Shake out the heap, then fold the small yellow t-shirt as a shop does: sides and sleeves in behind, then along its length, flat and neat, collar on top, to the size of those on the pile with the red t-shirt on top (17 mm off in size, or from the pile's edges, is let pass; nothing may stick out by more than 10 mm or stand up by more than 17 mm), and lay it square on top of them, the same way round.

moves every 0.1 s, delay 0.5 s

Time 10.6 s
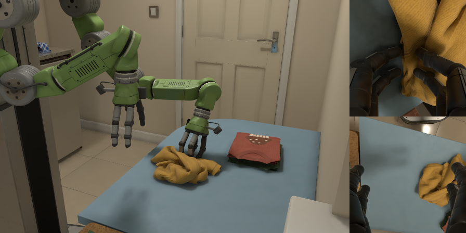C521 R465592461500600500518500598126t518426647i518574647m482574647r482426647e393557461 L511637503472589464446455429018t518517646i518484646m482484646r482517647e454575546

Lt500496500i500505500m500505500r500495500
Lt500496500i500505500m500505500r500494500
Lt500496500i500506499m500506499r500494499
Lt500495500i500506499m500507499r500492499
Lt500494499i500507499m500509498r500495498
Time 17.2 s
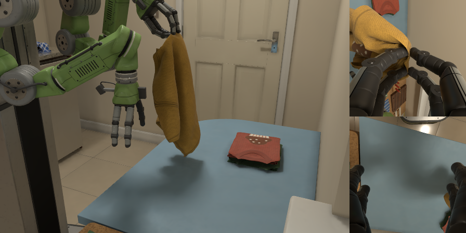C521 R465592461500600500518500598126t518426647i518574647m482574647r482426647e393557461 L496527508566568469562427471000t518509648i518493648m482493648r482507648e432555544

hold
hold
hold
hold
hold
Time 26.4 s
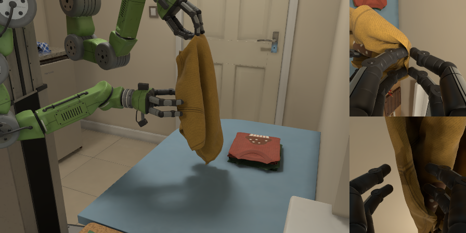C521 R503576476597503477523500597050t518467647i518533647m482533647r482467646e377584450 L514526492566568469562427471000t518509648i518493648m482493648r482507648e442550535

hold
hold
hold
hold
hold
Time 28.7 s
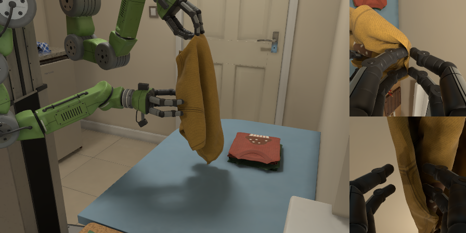C521 R503576476597503477523500597039t518473647i518528647m482528647r482472647e377584450 L514526492566568469562427471000t518509648i518493648m482493648r482507648e442550534

R500499499t500505500i500494500m500494500r500505500
Rt500505500i500494500m500494500r500505500
Rt500505500i500494500m500494500r500505500
Rt500505500i500494500m500494500r500505500
Rt500505500i500494499m500494499r500505500
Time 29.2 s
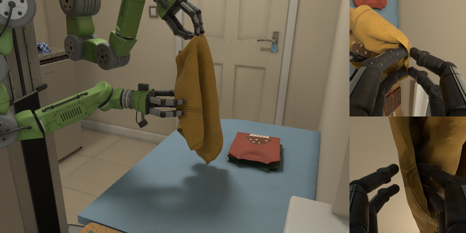C521 R503576475597503477523500597024t518480647i518520647m482520647r482479646e376584451 L514526492566568469562427471000t518509648i518493648m482493648r482507648e442550534

Rt500505500i500494499m500494499r500505500
Rt500505500i500494500m500494500r500505500
Rt500505500i500495500m500495500r500505500
Rt500505500i500495500m500495500r500505500
Rt500507499i500493499m500494499r500506499
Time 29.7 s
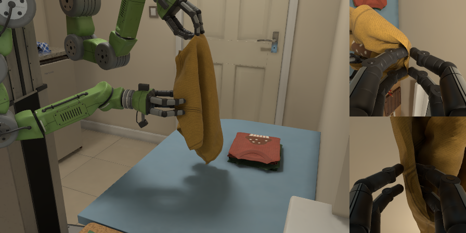C521 R503576474597503477523500597006t518489647i518511647m482511647r482486647e376584451 L514526492566568469562427471000t518509648i518493648m482493648r482507648e442550534

Rt500508499i500492499m500493499r500507499
Rt500503499i500497499r500508499
Rt500512495i500484493m500486494r500515494
Rt500523488i500469482m500471483r500530483
Rt500531481i500458471m500460471r500541472
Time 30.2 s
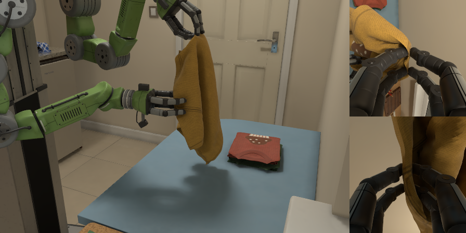C521 R503576474597503477523500597000t518492648i518508648m482507648r482489648e376584451 L514526492566568469562427471000t518509648i518493648m482493648r482507648e442550534

Rt500532480i500457469m500459469r500542470
Rt500531480
hold
Rm500459470
hold
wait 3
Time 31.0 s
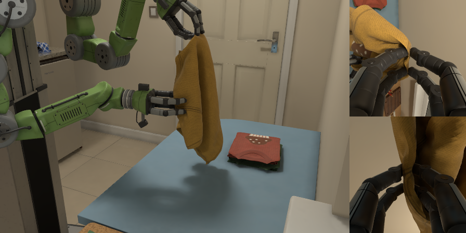C521 R503576474597503477523500597000t518494648i518508649m482506648r482490649e376584451 L514526492566568469562427471000t518509648i518493648m482493648r482507648e442550534

hold
R498495497496498505500 L499500505500499501500
R498489493491496510500 L499501509499499501500
R498486492489495512500 L499501511499499501500
R498486492489495512500 L499500511499499501500
R498486492489495513500 L499500511499499501500
R498487492489495513500 L499501511498499501500
R498487492489495512500 L499501511499498502500
R498487492489495512500 L499501511499498502500
R499486492489495513500 L499501511499499501500
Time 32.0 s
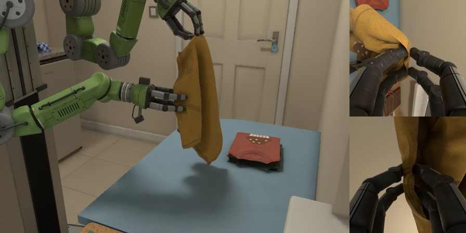C521 R503572471597516482516517597000t518494648i518508649m482506648r482490649e374582452 L514526495565569469563428472000t518509648i518493648m482493648r482507648e442550537

R499486493489495513500 L499501511499499501500
R498487493489495513500 L499501511499499501500
R498487492489495513500 L499501511499499501500
R498486492489495512500 L499501511499499501500
R499486493489495512500 L499500511499499501500
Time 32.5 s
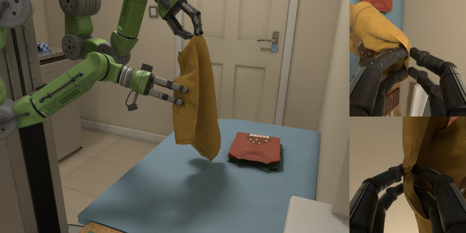C521 R502566467593534486501537593000t518494648i518508649m482506648r482490649e378578456 L514527501564570469566429476000t518509648i518493648m482493648r482507648e442551540

R499485495489492510500 L499501510499498501500
R499483497489488507500 L499503509499498502500
R499482498490486505500 L499504508499499502500e497501507
R500482499490486505500e516491502 L499503508499499501500e496501507
R500482499490486505500 L499503509499499501500
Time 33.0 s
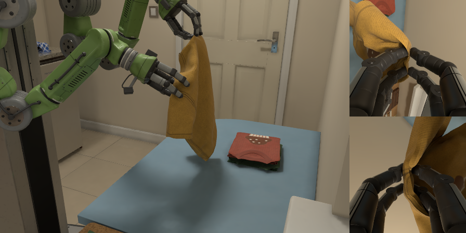C521 R502560463585551485482553583000t519494648i518508649m482506648r482490649e388574460 L514528507564570469567429478000t518509648i518493648m482493648r482507648e441552543

R500482499490486505500 L499504509499499501500
R500482499490486505500 L499503509499499501500
R500482499490487505500 L499504509499498502500
R500482499490487506500 L498504508
R500482499490486506500 L498503508499499501500
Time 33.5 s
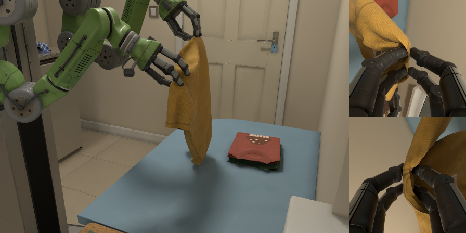C521 R502551462581558495458564565000t519495648i518508649m482506648r482490648e397569461 L514530511562571469570431481000t518509648i518493648m482493648r482507648e440552546

R500482499490486505500e521484497 L499503508498499501500
R500482499490486505500e522484497 L500504509e502502502
R500482499490486505500 L499504509499499501500
R500483499491487505500 L499503508499499501500
R499489500494492503500e513489498 L498502505
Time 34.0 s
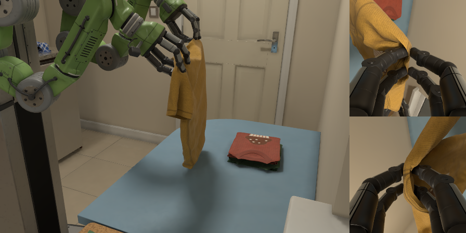C521 R503543461576565503440568542000t519495648i518508649m482506648r482490648e404562461 L514532515562572469571432484000t518509648i518493648m482493648r482507648e439553548

Re509500499 L498500502500499501500e497498502
hold
hold
hold
hold
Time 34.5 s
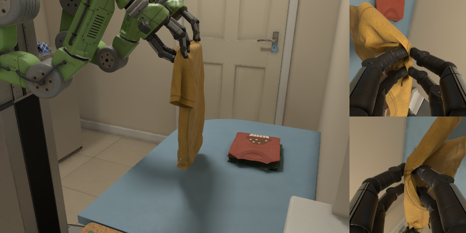C521 R503535461568572509427567515000t519495648i518508649m482506648r482490648e413552460 L514534519561573468573433486000t518509648i518493648m482493648r482507648e439556550

hold
hold
hold
hold
hold
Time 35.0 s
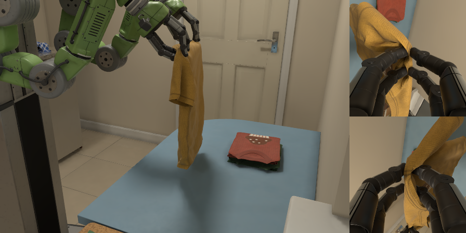C521 R503534461568573508427567514000t519495648i518508649m482506648r482490648e415552459 L514535519560573468574433487000t518509648i518493648m482493648r482507648e438555550

hold
hold
hold
hold
hold
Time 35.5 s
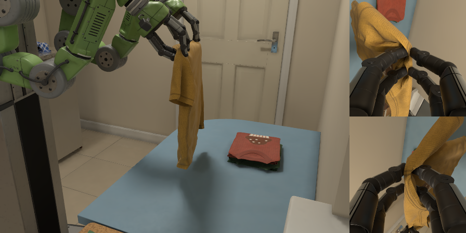C521 R503534461568573508427567514000t519495648i518508649m482506648r482490648e415552459 L514535519560573468573433487000t518509648i518493648m482493648r482507648e438555550

hold
hold
hold
hold
hold
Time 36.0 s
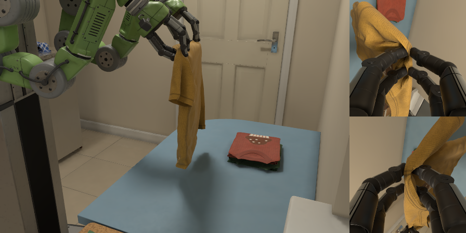C521 R503534461568573508427567514000t519495648i518508649m482506648r482490648e415552459 L514535519560573468573433487000t518509648i518493648m482493648r482507648e438555550

hold
hold
hold
hold
B501502497
B504507486
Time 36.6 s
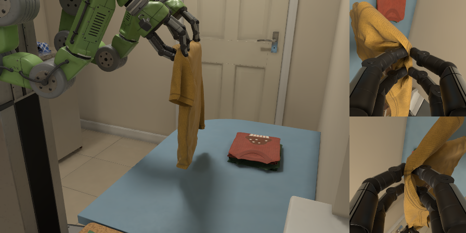C521 R503534461568573508427567514000t519495648i518508649m482506648r482490648e415552459 L514535519560573468573433487000t518509648i518493648m482493648r482507648e438555550

B508516470
B512525454
B516532442
B519535434
B521537430
B520536431
B518533437
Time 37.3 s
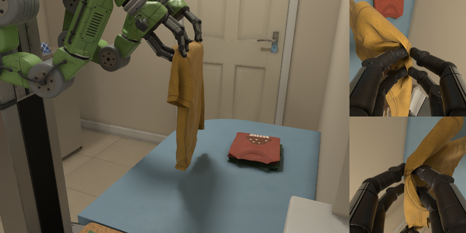C521 R502534457569572505428567518000t519495648i518508649m482506648r482490648e415551461 L516534514559573465572433482000t518509648i518493648m482493648r482507648e442555551

B514528447
Lm500540472 B510520461
L496498500500500499500 B506511477
hold
hold
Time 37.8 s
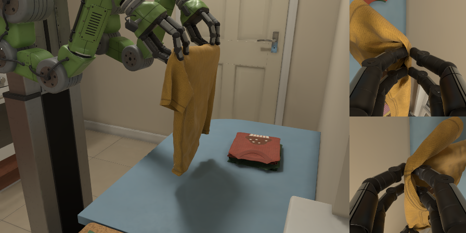C521 R500534447568573488434567534000t519495648i518508649m482506648r482490648e416551470 L528535499548573452566434466000t518509648i518493648m482494647r482507648e463555551

hold
hold
hold
hold
hold
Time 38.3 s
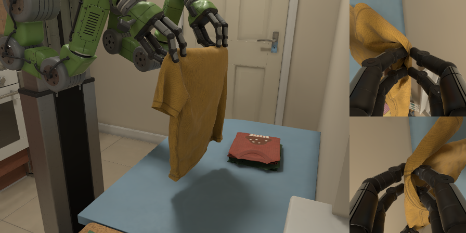C521 R498534442566573481438567541000t519495648i518508649m482506648r482490648e417551474 L531535491544573447562433459000t518509648i518493648m482494647r482507648e473555549

hold
hold
hold
hold
hold
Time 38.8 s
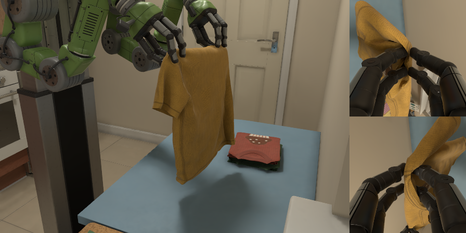C521 R498534442566573481438567541000t519495648i518508649m482506648r482490648e417551474 L531535491544573447562433459000t518509648i518493648m482494647r482506648e473555549

hold
hold
hold
hold
hold
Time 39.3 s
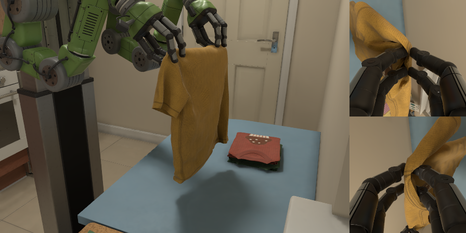C521 R498534442566573481438567541000t519495648i518508649m482506648r482490648e417551474 L530534491544573447562433459000t518509648i518493648m482494647r482506648e473555549

hold
hold
hold
hold
hold
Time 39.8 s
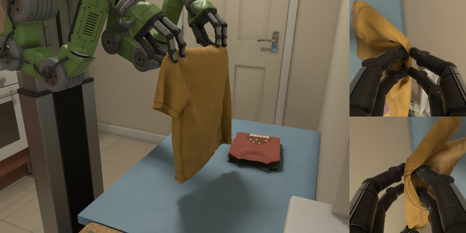C521 R498534442566573481438567541000t519495648i518508649m482506648r482490648e417551474 L530534491544573447562433459000t518509648i518493648m482494647r482506648e473555549

hold
hold
hold
hold
hold
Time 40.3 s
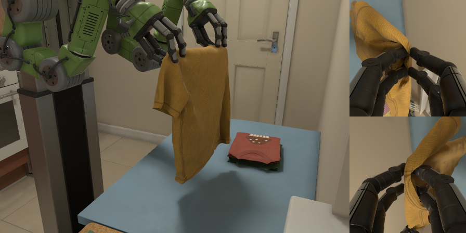C521 R498534442566573481438567541000t519495648i518508649m482506648r482490648e417551474 L531535491544573447562433459000t518509648i518493648m482494647r482506648e473555549

hold
hold
hold
hold
hold
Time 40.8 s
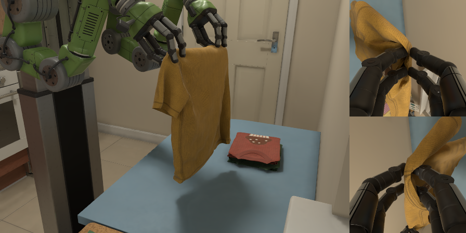C521 R498534442566573481438567541000t519495648i518508649m482506648r482490648e417551474 L531534491544573447562433459000t518509648i518493648m482494647r482506648e473555549

hold
R518478483 L519478485
R531463471 L532463474500501500500
R510489486 L512489489
R479528511 L480527512499500500500
R485513510e493518504 L485512510
R512471492 L512470492
R512481492 L511481493
R487525509 L487525509
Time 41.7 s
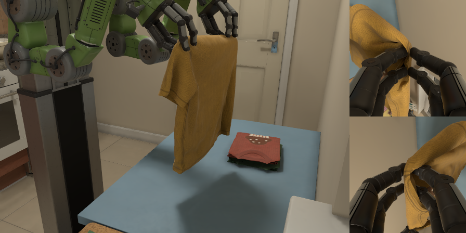C521 R505527435566573481438567541000t519495648i518508649m482506648r482490648e425544469 L538527485543573447562434458000t518509648i518493648m482494647r482506648e480547544

R486522510e488523508 L487522509
R511478492 L511478492
R513477491 L513477492
R487519509 L487519509
R477535516 L477535516
